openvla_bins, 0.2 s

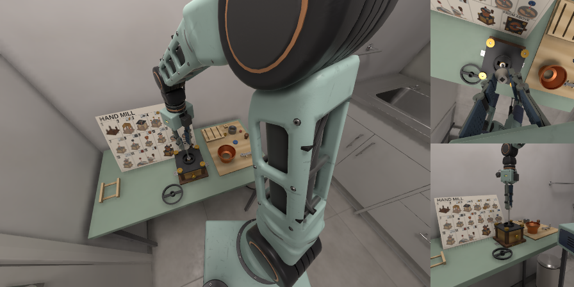R -130 -4 610, -2 63 78, 63 -60 50, 28. Base. Camera 690, 0 -64 -77

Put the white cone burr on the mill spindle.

129 130 129 128 159 168 49 128 128 128
